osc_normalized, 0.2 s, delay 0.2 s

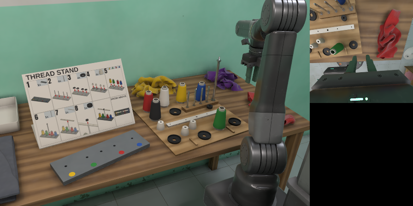R 429 -248 220, -1 0 -100, 4 -100 0, 28. Base. Camera -488 649 777, 78 -37 -50, -41 -91 3

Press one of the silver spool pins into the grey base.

[0.197, 0.227, -0.073, -0.006, 0.003, 0.016, 0.50, 0.000, 0.000, 0.000]
